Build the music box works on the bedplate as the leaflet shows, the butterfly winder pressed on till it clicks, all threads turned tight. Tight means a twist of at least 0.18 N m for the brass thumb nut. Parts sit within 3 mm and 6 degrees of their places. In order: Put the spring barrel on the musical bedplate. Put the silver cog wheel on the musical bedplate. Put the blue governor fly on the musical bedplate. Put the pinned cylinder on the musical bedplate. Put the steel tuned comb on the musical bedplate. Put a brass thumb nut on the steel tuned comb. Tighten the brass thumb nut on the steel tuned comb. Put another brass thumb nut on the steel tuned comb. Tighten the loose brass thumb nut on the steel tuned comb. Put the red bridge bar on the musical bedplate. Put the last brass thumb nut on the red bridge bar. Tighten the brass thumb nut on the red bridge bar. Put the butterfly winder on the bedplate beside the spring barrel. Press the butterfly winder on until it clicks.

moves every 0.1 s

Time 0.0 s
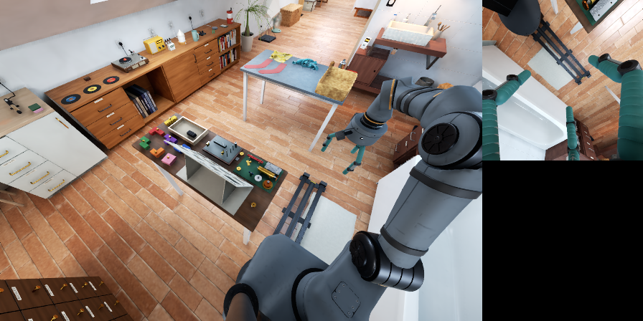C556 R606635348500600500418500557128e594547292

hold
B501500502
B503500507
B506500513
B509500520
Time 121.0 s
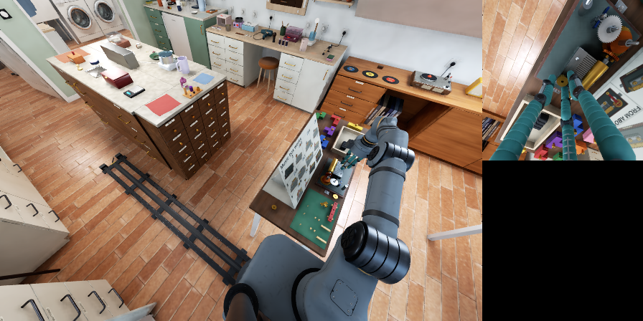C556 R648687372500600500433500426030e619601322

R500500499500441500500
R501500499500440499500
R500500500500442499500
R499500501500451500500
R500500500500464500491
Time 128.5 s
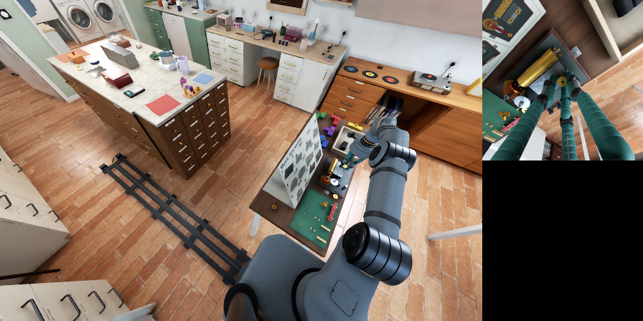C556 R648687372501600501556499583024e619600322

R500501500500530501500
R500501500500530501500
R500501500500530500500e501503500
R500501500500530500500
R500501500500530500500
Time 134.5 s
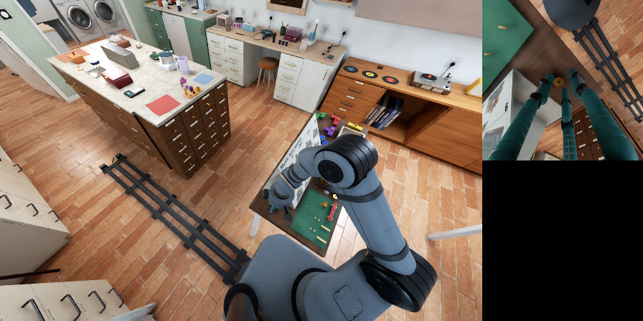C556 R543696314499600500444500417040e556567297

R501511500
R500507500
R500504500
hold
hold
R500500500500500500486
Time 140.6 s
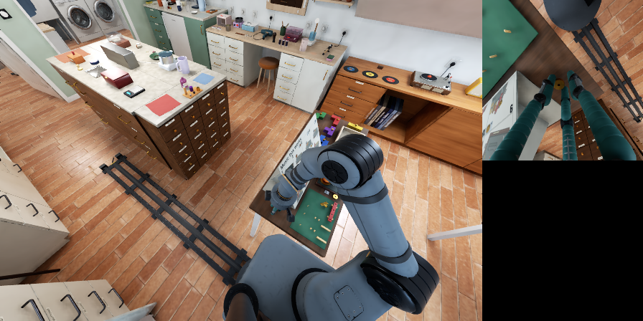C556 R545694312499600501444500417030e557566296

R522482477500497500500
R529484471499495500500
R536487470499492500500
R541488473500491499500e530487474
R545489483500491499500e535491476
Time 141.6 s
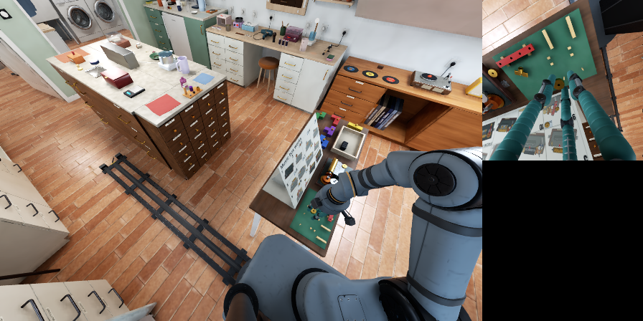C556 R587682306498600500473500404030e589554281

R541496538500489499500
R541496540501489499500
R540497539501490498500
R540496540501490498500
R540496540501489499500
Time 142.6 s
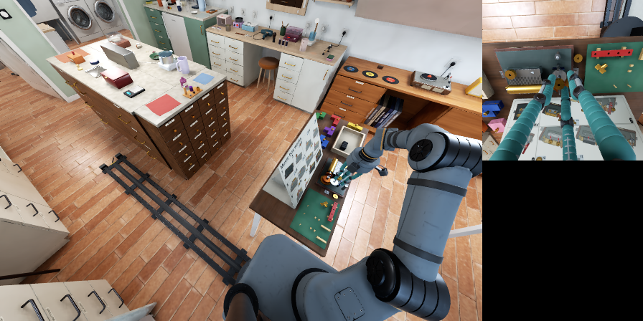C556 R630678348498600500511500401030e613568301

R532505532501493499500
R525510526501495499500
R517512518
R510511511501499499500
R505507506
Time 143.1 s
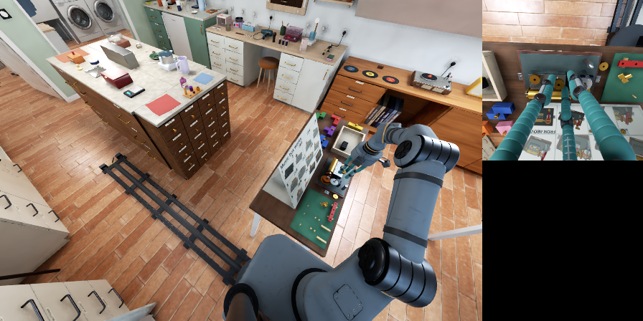C556 R640683358499600500518500402030e619580310

R502504503
hold
hold
R500500500
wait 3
R500501500
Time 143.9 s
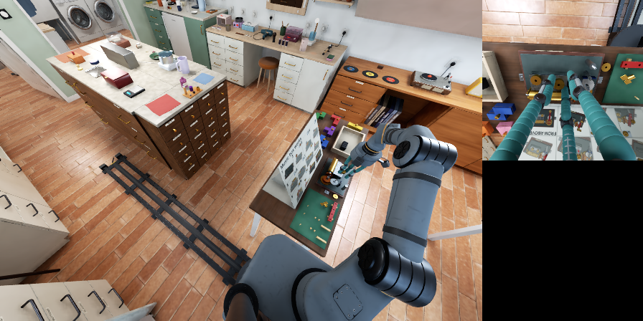C556 R641683358499600501518501402030e619582311

R501503500500500499500
R501505500
R500505500
R499505499
R500506499
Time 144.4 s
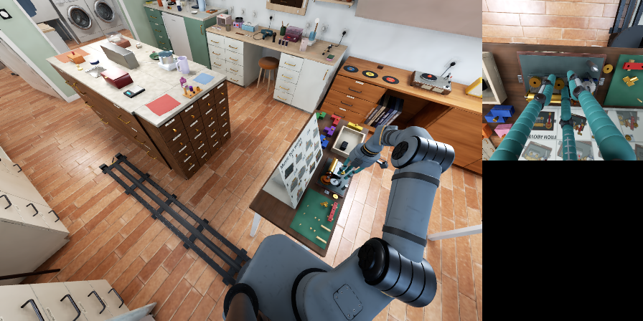C556 R641686358500600501517501402030e619583311

R500505500
hold
R500500500
hold
hold
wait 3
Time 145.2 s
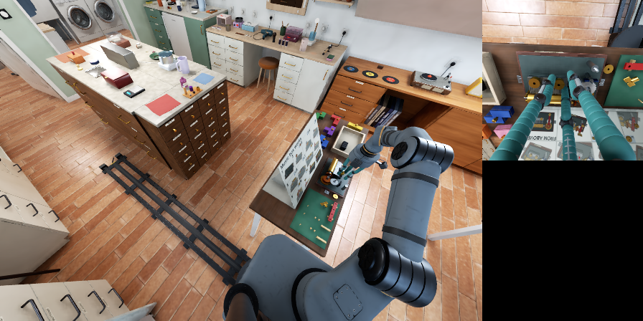C556 R641686358500600501518501402030e619583312

R500500500500500500510
R500500500500500500507
hold
hold
R500500502
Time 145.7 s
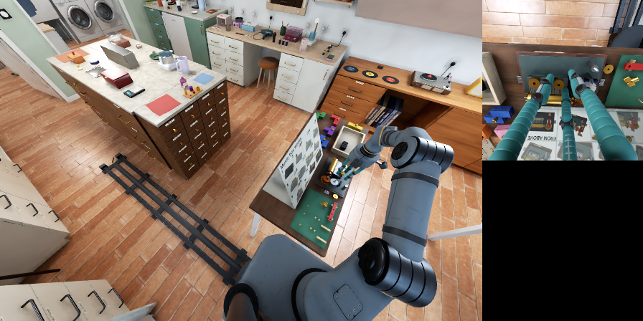C556 R641686358500600501517501402037e619583312

R498500508
R498500510499500500500
hold
R500501501
hold
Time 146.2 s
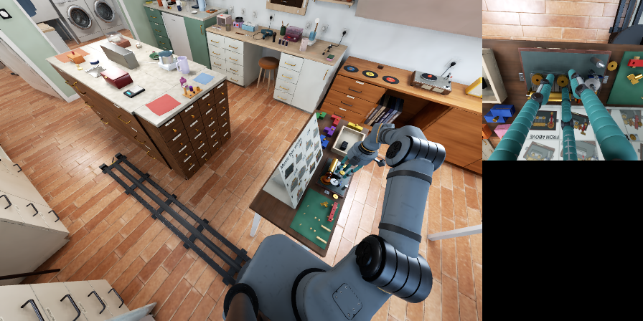C556 R640687361500600500518500402037e618585314

hold
hold
R499500501500500500483
hold
hold
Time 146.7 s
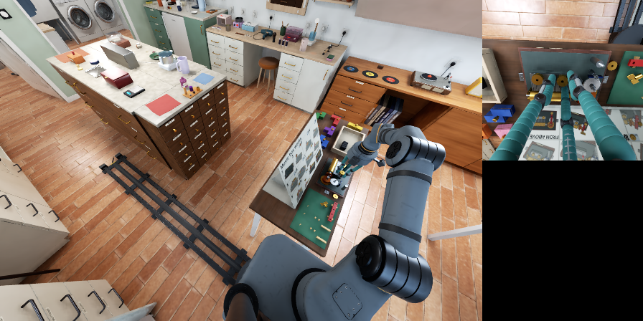C556 R640687361500600500518500402027e618585314

hold
hold
R500500500
R500500500500500500494
hold
hold
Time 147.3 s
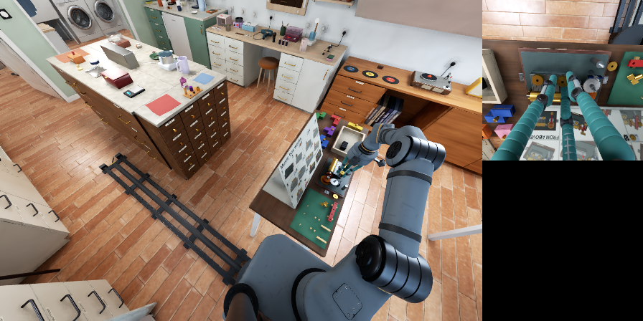C556 R640687361500600500518500402024e618585314

hold
hold
R500500500500514500500
R500500500500531500500
R500500500500545500500
R500500500500554500500
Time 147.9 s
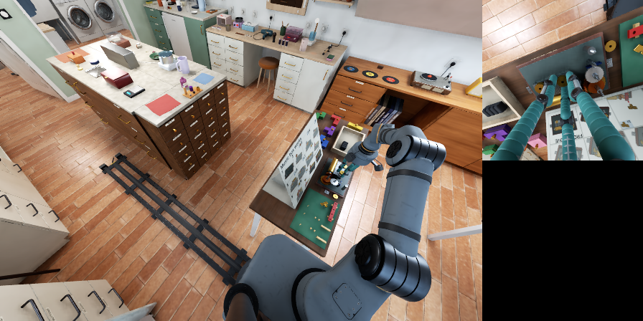C556 R640687361500600500468500405024e618585314

R500500500500559500500
R500500500500559500500
R500500500500559500500
R500500500500560500500
R500500500500560500500
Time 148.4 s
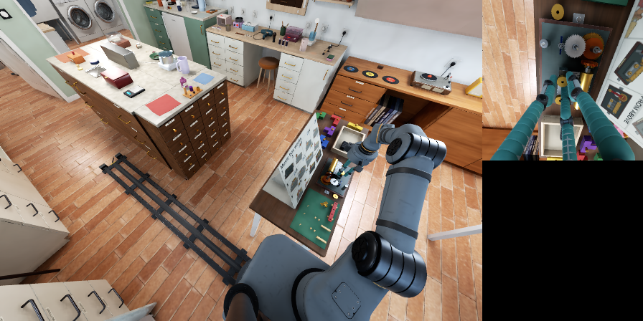C556 R640687361500600500401500486024e618584315

R500500500500559500500e500500499
R500500500500560500500
R500500500500560500500
R500500500500560500500
R500500500500559500500
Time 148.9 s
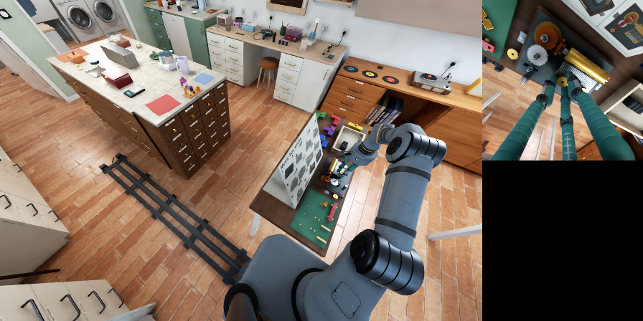C556 R640687361500600500443500582024e618583316

R500500500500560500500
R500500500500560500500
R500500500500560500500
R500500500500559500500
R500500500500559500500
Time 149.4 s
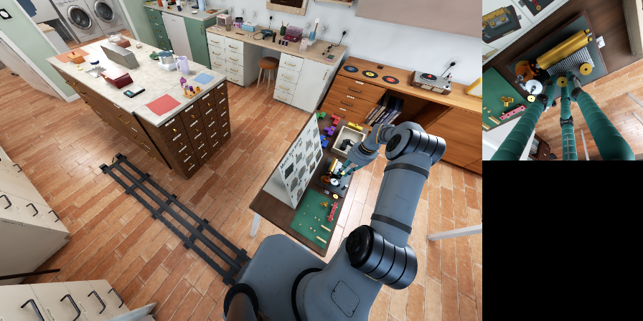C556 R640687361500600500548500588024e617582317

R500500500500559500500e500500500
R500500500500560500500
R500500500500560500500
R500500501500559500500
R500500501500558500500
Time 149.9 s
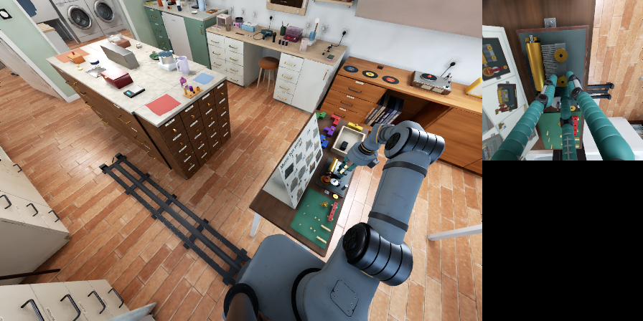C556 R640687361500600500600500497024e616581318

R500500500500550500500
R500500500500538500500
R500500500500522500500
hold
hold
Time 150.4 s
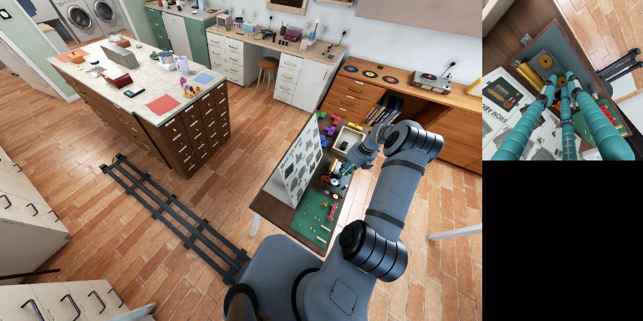C556 R640687361500600500588500452024e616581318

hold
R500500500500486500510
R500500500500469500505
R500500500500455500500
R500500500500447500500
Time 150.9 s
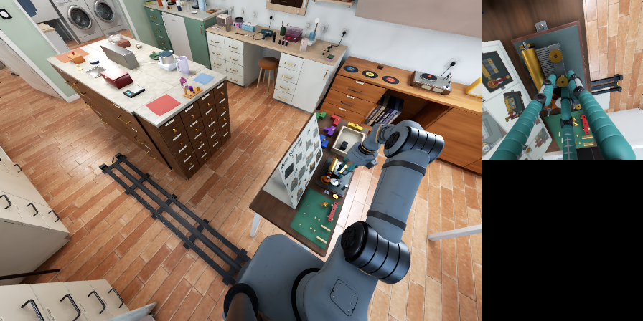C556 R640687361500600500600500500030e616581318

R500500500500443500500
R500500500500441500500
R500500500500441500500
R500500500500441500500
R500500500500441501500
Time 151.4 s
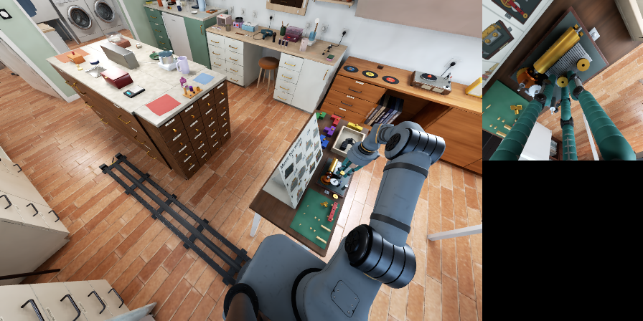C556 R640687361500600500546500589030e616581317

R500500500500442501500
R500500500500442500500e502503496
R500500500500441500500
R500500500500441500500
R500500501500442500500
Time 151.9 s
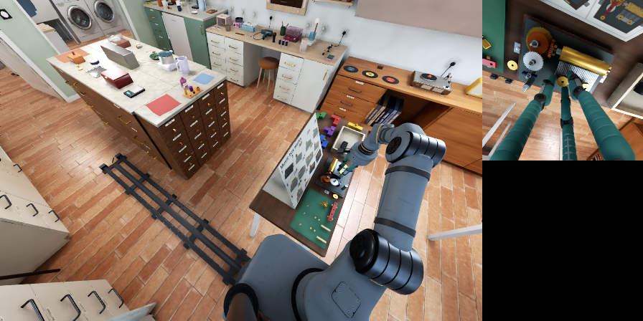C556 R640687361500600500443500582030e617583316

R499500501500441500500
R500500499500441501500
R500500499500442501500
R500500500500442500500
R500500501500441500500
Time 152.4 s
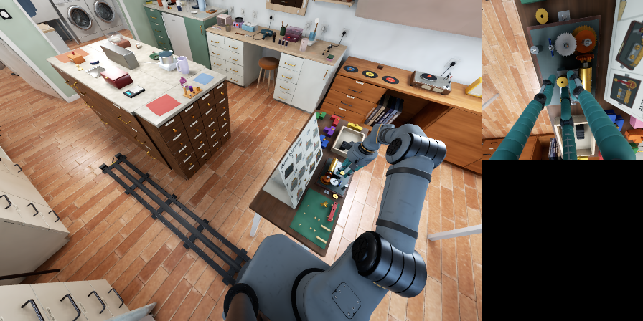C556 R640687361500600500401500488030e618584315

R500500500500441500500
R500500500500441500500
R500500500500441500500
R500500500500441500500
R500500500500442500500
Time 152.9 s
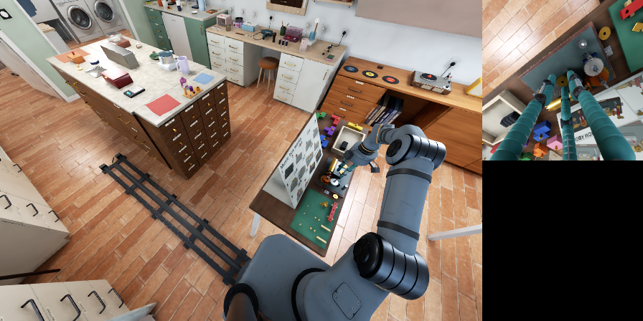C556 R640687361500600500465500406030e618584315

R500500500500442500500
R500500500500443500500e501504497
R500500500500451500500
R501500499500464500491
R500500500500493500500
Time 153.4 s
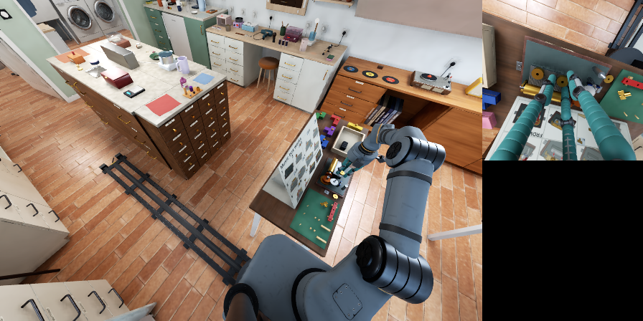C556 R640687361500600500546500411028e618585314

R500500501500522500500
R500500500500543499500
R500500500500554500500
R500500500500559500495
R500500500500560500500
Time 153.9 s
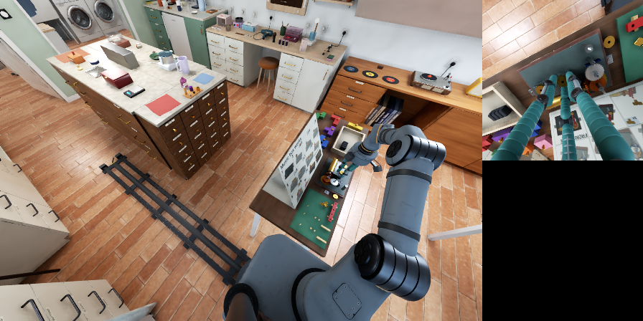C556 R640687361500600500460500408024e618585314

R500500500500559500500
R500500500500559500500
R500500500500558500500e500500500
R500500500500558500500
R500500500500559500500
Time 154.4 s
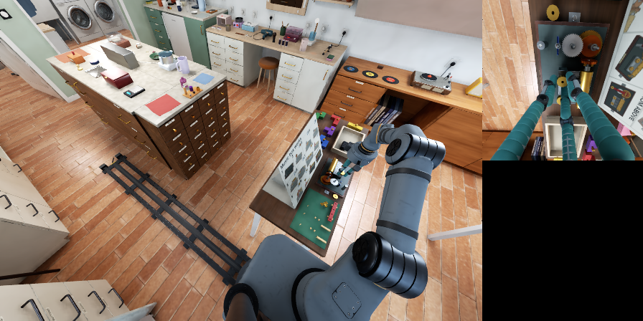C556 R640687361500600500400500493024e618584315

R500500500500559500500
R500500500500559500500
R500500500500559500500
R500500500500560500500
R500500500500560500500e500499499
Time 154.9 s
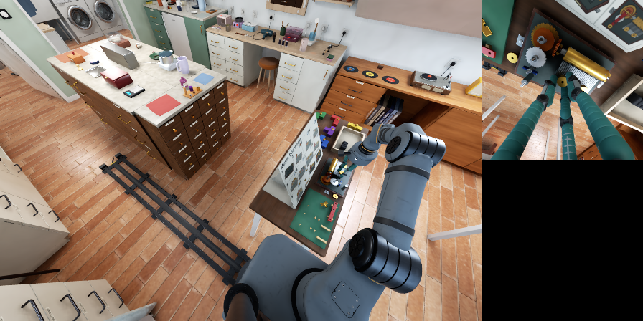C556 R640687361500600500449500586024e617583316

R500500500500559500500
R500500500500559499500
R500500500500559499500
R500500500500559500500
R500500500500559500500
